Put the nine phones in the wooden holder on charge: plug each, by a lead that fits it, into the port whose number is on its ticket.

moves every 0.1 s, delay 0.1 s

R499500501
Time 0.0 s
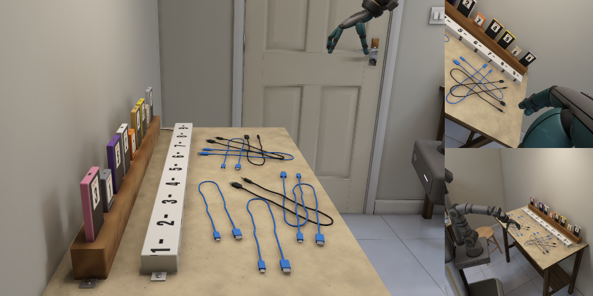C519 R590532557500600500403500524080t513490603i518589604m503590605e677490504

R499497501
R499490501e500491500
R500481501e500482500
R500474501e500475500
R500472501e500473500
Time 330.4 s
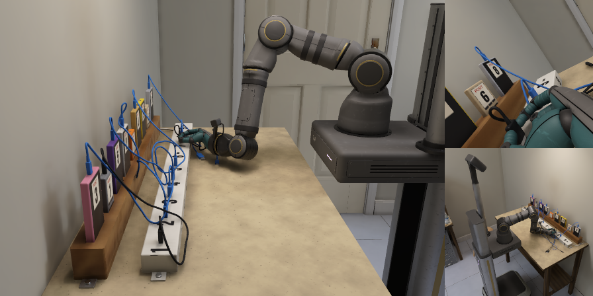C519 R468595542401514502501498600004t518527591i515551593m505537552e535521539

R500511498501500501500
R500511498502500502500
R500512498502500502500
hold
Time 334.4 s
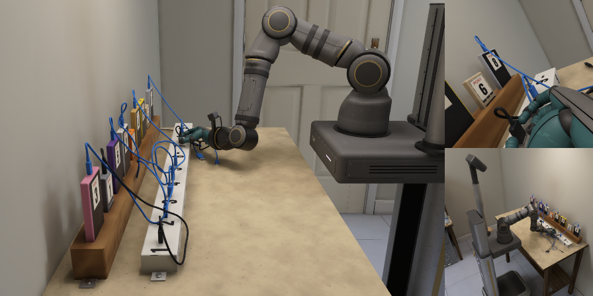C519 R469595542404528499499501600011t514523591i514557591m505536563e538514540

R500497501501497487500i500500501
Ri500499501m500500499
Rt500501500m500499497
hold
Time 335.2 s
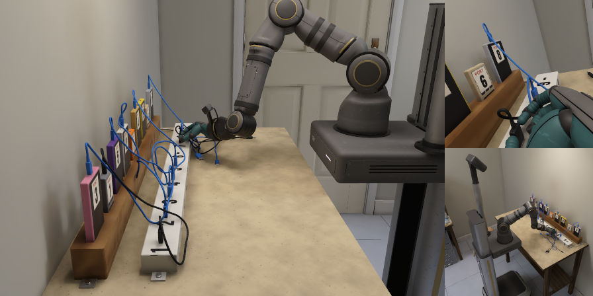C519 R469595542410544496496500600010t514524591i514556592m506537563e541508540

R499501502
hold
hold
Ri500499500
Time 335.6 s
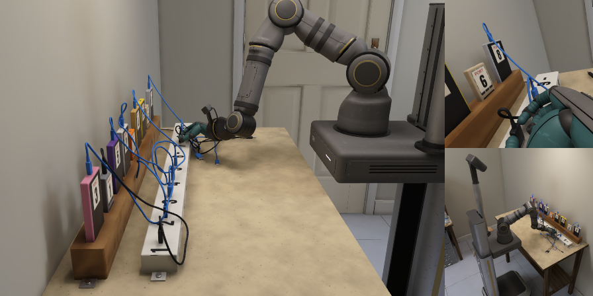C519 R469595542410544496496500600010t514524591i514556592m506537563e541508540

hold
hold
hold
hold
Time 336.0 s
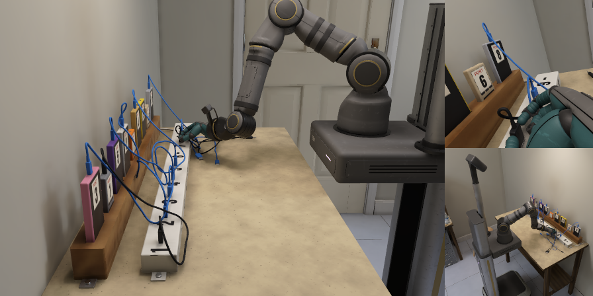C519 R469595543410544496496500600009t514524591i515555591m506537563e541508541

Ri499501501
hold
R500501500
hold
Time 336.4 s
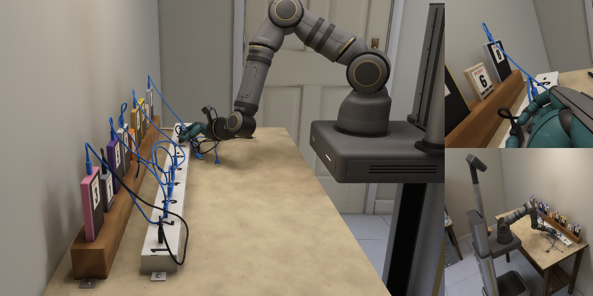C519 R469595543410544496496500600009t514524591i514555592m506537563e541508541

R499502500i500500499
hold
hold
R500500501
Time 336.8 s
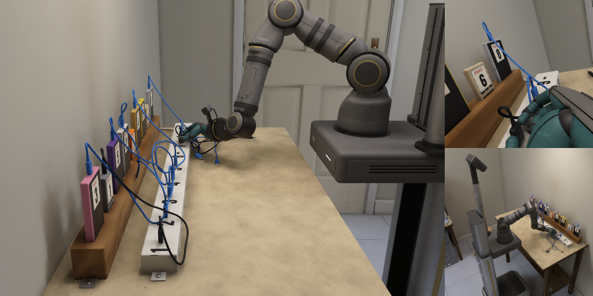C519 R468596542410544496496500600009t514524591i514555592m506537563e541509540

hold
hold
hold
Ri499501500
